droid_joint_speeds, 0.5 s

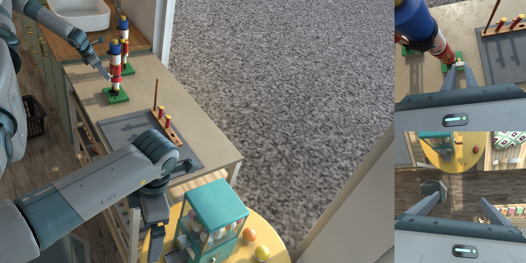R joints 3 116 8 117 118 -88 27, 407 -495 483, 0 0 -100, 0 -100 0, 128. L joints 63 97 -90 125 49 -46 57, 458 567 192, 49 10 -86, 19 -98 0, 23. Torso joints 895. Base. Camera 284 -872 1168, 35 66 -67, 93 -33 16

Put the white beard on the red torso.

[-0.01, 0.00, 0.00, 0.00, 0.00, 0.01, 0.00, 0.00, 0.11, 0.13, -0.01, -0.14, 0.31, 0.08, -0.39, 0.90, 0.002, 0.000, 0.000, 0.000]
